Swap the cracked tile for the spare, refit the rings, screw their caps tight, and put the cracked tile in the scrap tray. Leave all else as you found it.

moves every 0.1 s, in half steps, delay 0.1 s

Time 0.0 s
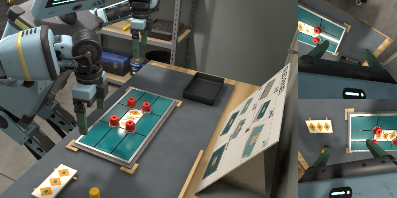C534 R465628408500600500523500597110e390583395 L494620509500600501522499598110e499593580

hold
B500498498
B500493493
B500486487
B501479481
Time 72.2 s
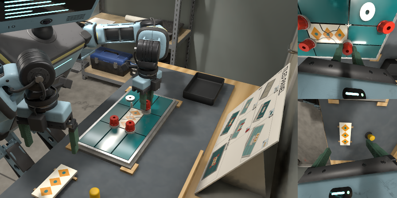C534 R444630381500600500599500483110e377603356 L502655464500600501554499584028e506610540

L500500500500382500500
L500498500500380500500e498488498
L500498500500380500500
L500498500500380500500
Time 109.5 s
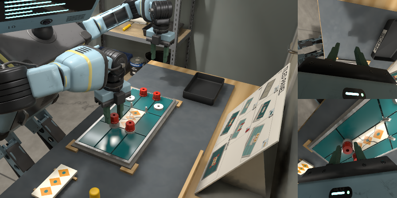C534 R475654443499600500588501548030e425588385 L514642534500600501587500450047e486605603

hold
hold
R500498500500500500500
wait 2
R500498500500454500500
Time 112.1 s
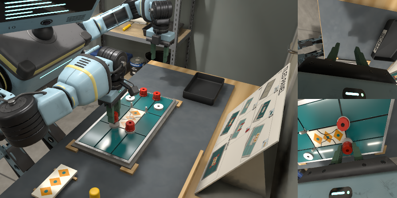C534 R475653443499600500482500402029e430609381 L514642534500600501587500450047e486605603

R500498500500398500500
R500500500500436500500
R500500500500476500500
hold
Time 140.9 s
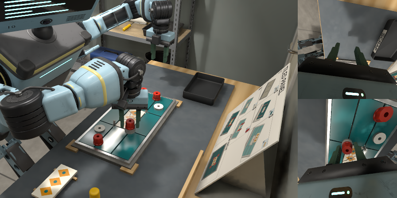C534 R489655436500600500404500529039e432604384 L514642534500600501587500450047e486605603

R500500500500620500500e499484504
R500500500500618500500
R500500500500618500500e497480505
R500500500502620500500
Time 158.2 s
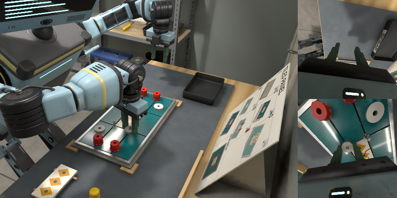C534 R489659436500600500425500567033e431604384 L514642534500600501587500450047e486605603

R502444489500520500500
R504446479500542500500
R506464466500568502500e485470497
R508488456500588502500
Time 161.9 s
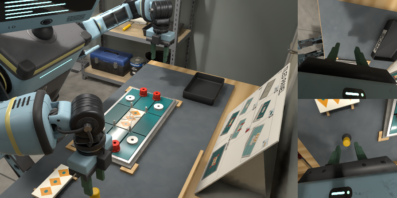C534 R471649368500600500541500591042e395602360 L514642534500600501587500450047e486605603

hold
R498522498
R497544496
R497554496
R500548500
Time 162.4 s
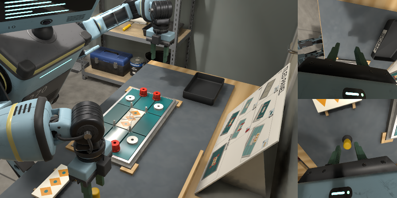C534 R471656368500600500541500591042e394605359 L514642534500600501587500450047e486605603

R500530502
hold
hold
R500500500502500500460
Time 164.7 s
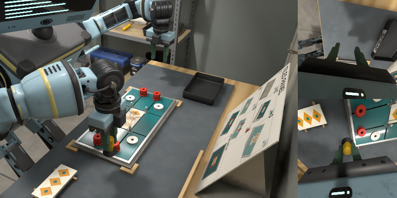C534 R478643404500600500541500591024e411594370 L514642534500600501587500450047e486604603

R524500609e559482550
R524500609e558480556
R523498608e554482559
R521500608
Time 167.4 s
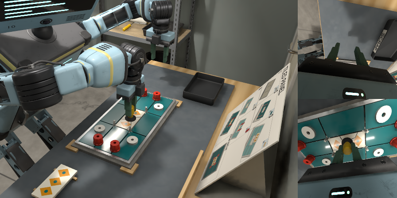C534 R489654453500600500541500591024e437595396 L514642534500600501587500450047e486604603

R500482500
R500478500
R500472500
R500468500e493480505
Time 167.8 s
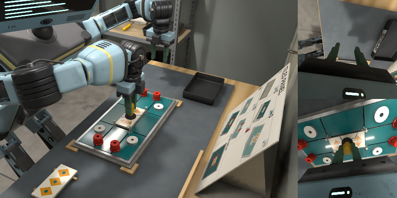C534 R489651453500600500541500591024e436593396 L514642534500600501587500450047e486604603

R500464502
R500466502
R500478500
hold
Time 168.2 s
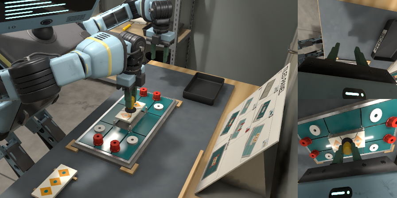C534 R489644453500600500541500591024e435589397 L514642534500600501587500450047e486605603

hold
hold
hold
R520500490
R545502479
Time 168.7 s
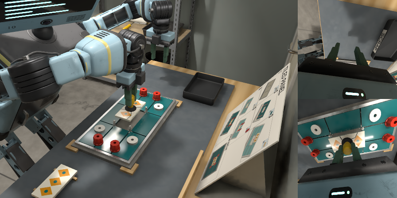C534 R489643453500600500541500591024e436590398 L514642534500600501587500450047e486605603

R563502469
R575502465e524516530
R581504464e528518539
R581504464e530520547
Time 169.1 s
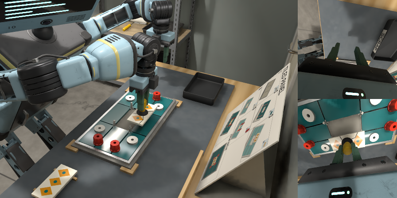C534 R503644446499600501541500591024e441594404 L514642534500600501587500450047e486604603

R577504465
R573502465
R564518471
R554538475
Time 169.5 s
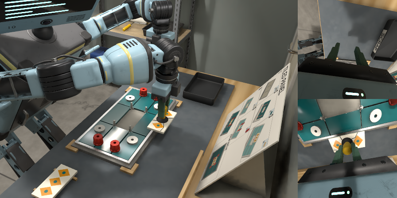C534 R519645439499600501541500591024e448601417 L514642534500600501587500450047e486605603

R535552483
R515558493
R504546499
R500530500
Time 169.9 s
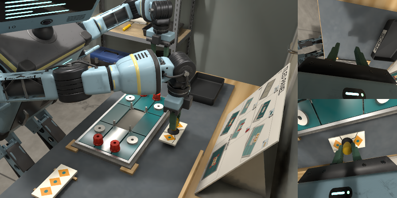C534 R526656436499600500541500591024e450608421 L514642534500600501587500450047e486605603

R500514500
hold
hold
hold
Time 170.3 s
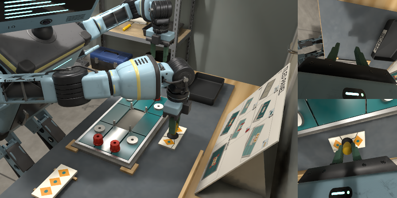C534 R525658436500600500541500591024e450608420 L514642534500600501587500450047e486605603

R500508500507500496500
R500506498515500493500
R499504496521500492500e483496446
R499504496522500489500
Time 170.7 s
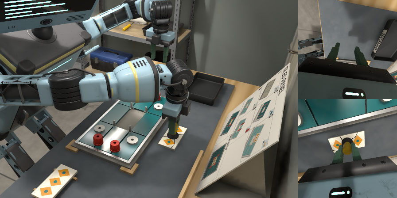C534 R525658435504600509541491591024e448608413 L514642534500600501587500450047e486604603

R499504496522500489500
R497500496521500492500
R498480498513500495500
R498456498
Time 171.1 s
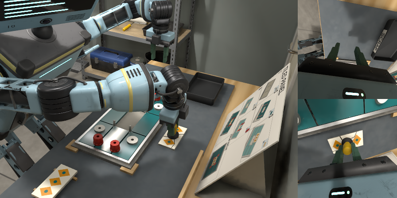C534 R525655434510597522540476588024e445608404 L514642533500600501587500450047e486604603

R491432498
R480428490498500500500
R453452468496500501500e464462450
R427482451495500503500e443472417
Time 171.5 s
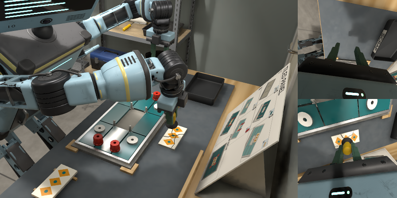C534 R520643432510598520540478589024e441601400 L514642534500600501587500450047e486604603

R411500442495500505500e433484407
R407500441495500505500e428488412
R405502441493500505500e425490421
R407502441493500505500e425492431
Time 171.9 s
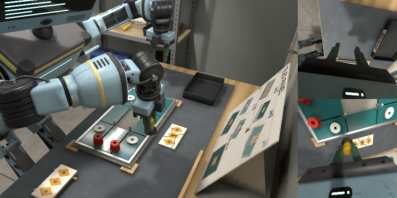C534 R498643417507599515541484590024e426598380 L514642534500600501587500450047e486604603

R406502439493500505500e420496436
R406502439493500505500e417500441
R406502439493500504500e416500447
R407502441493500504500
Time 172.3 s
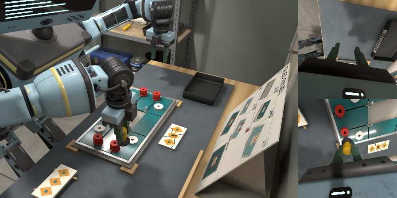C534 R481643406505599510541489590024e408597368 L514642534500600501587500450047e486605603

R407500441493500505500
R407500441493500505500
R407502441493500505500
R406502439493500505500e411514475
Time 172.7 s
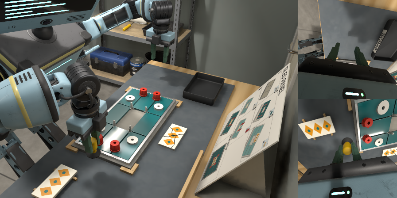C534 R461643393503600505542494591024e390600359 L514642534500600501587500450047e486605603

R409504441493500505500e408516479
R413506444493500504500e413522484
R437520461
R467534480
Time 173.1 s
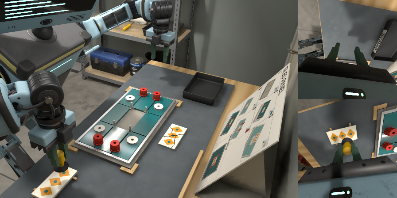C534 R443645382501600501542499591024e372605355 L514642534500600501587500450047e486604603

R491528494498500502500
hold
R500500500
hold
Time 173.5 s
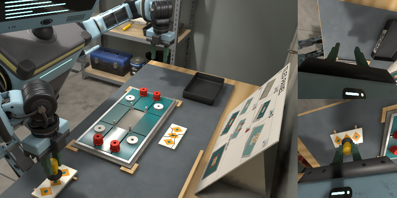C534 R442649381500600500542500591024e371606355 L514642534500600501587500450047e486604603

hold
hold
R498512502
R495526503
R494532501
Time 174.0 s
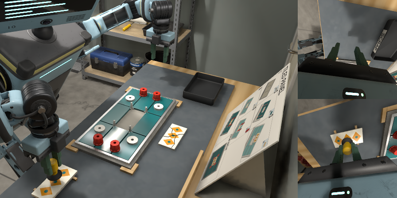C534 R442650381500600500541500591024e370607355 L514642534500600501587500450047e486604603

R498530498
R500522500
R500516500
R500508500
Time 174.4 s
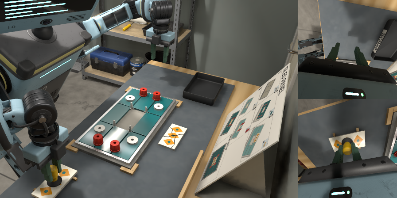C534 R441656381500600500542500591024e369609354 L514642534500600501587500450047e486604603

hold
hold
R500482500
R500456500
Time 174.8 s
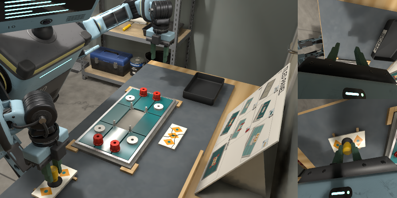C534 R441656381500600500542500591024e369609354 L514642534500600501587500450047e486605603

R505430505e509468506
R509424515
R529444543
R549476572
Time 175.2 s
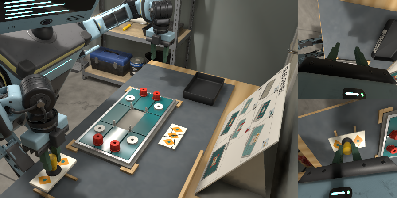C534 R443642384500600500542500591024e375602356 L514642534500600501587500450047e486605603

R558496588
R561498590e585466526
R561498590502500500500e586464534
R561498590e587472538
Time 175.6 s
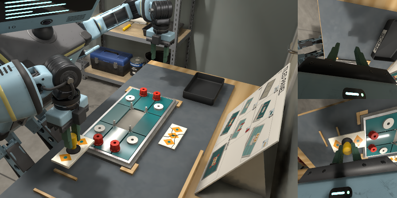C534 R455640402499600500542501591024e393595362 L514642534500600501587500450047e486605603

R561500590e586476544
R560500588e583476551
R561500590
R559498590
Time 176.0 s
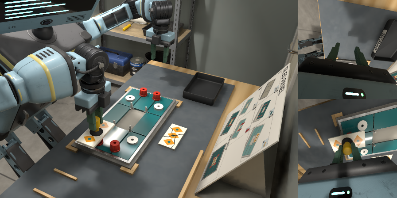C534 R468640422499600500542500591024e412590373 L514642534500600501587500450047e486604603

R558500588
R560500588e571488572
R560500588e566490577
R555500585e560496576
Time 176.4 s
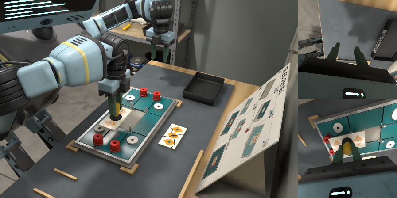C534 R481641441499600500542500591024e428588389 L514642534500600501587500450047e486604603

R541510563e544504557
R525518536
R511516512
R503506504
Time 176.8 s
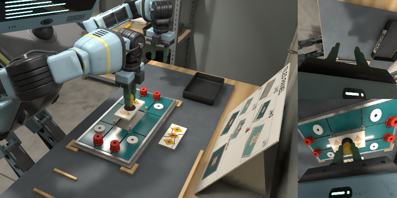C534 R489643453500600500542500591024e435589397 L514642534500600501587500450047e486605603

hold
hold
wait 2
R500504498
R499510496
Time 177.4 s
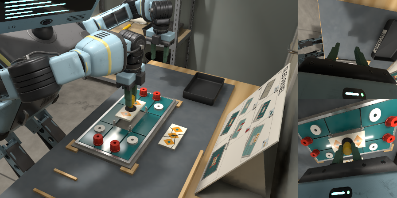C534 R489644453500600500542500591024e435590397 L514642534500600501587500450047e486605603

R499514496
R500510498
R500506500
hold
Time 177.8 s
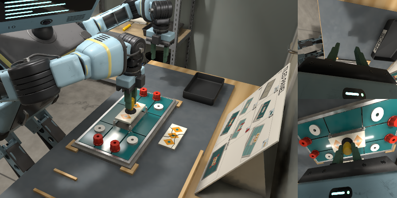C534 R489646453500600500542500591024e435591397 L514642534500600501587500450047e486605603

hold
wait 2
R500498502
hold
hold
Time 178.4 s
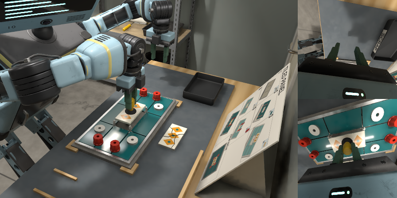C534 R489646453500600500542500591024e435591397 L514642534500600501587500450047e486605603

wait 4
R500504500
R498510500
R498516500
R500518500
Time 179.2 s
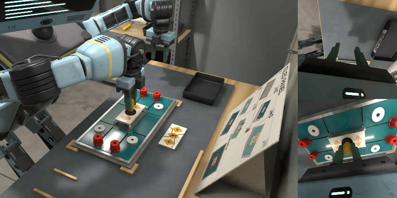C534 R489648453500600500542500591024e436592396 L514642534500600501587500450047e486605603

R500520500
R500522500
R500524500
R500522500
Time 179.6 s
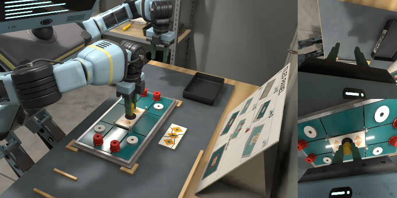C534 R489653453500600500542500591024e436594396 L514642534500600501587500450047e486605603

R500512500
R500506500500498500500
hold
hold
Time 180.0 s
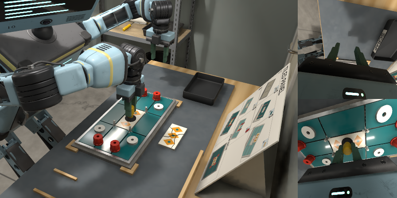C534 R489654453500600500541500591024e437595396 L514642534500600501587500450047e486605603

R500504498507500496500
R500502498515500493500e484506473
R499500496521500492500
R497500495523500491500
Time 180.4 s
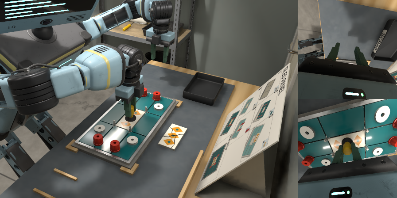C534 R488654452504600509541491591024e434596391 L514642534500600501587500450047e486605603

R497500495522500489500
R497498495519500492500
R499480496513500495500
R499456494
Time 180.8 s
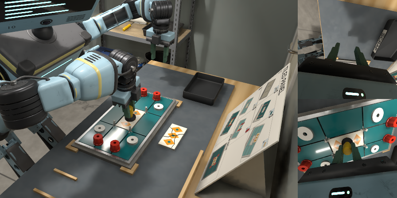C534 R488652451509597522540476589024e429599384 L514642533500600501587500450047e486605603

R495446473498500500500e480472492
R487454445494500501500e467476478
R481474416495500503500e458492463
R478494398493500505500e453504456
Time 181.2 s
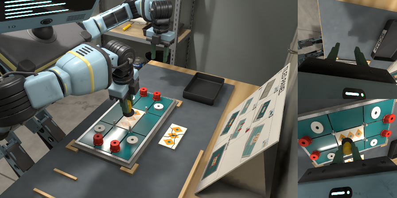C534 R486643440508598519540479589024e423595379 L514642534500600501587500450047e486605603

R478500390491500504500e451506457
R478500390491500504500e449508459
R477500392491500504500e450508463
R477502392491500504500e455510468
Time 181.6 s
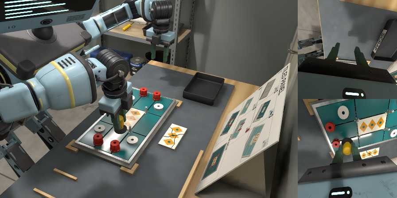C534 R481643417506599513540485590024e412597370 L514642534500600501587500450047e486605603

R476500391491500504500e453508470
R476500391491500504500e457504476
R479500392491500504500
R479500392491500504500
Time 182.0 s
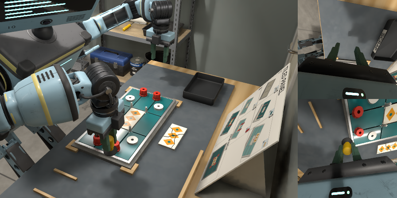C534 R476643390503600506541493591024e402599364 L514642534500600501587500450047e486605603

R477500392491502506500
R478504396493502504500e473506487
R483526416493500504500e475510489
R488548441
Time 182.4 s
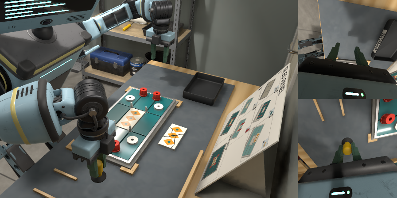C534 R472645372500600502541498591024e396601361 L514642534500600501587500450047e486605603

R494566469
R498570490
R500554500
R500532502
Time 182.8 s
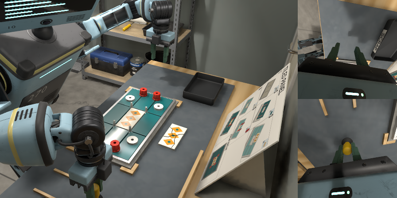C534 R471658368499600501541500591024e395607359 L514642534500600501587500450047e486605603

hold
R500502500
hold
R500500500
R500500500500500500514
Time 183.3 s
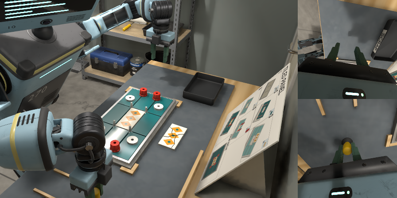C534 R471660368500600501541500591025e394608358 L514642534500600501587500450047e486605603

R500500500498500500512
hold
R500500500500500500500
R500496500
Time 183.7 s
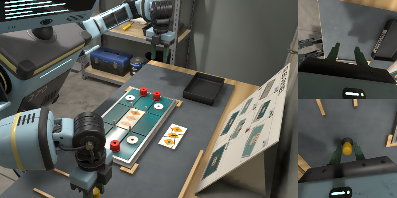C534 R471660368499600500541500591036e395608358 L514642534500600501587500450047e486605603

R500480500
R500458502e503478505
R503438505500498500500e504466509
R505430513500494500511e510472510
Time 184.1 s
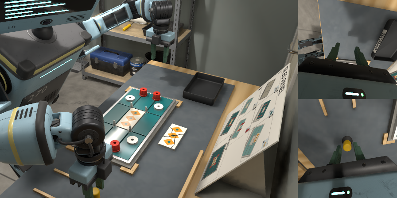C534 R471652368500600500541500591036e395604360 L514642534500600501587500450047e486605603

R517454544500480500500e523478514
R529486574500466500500
R534502591500456500500
R535506593500456500500
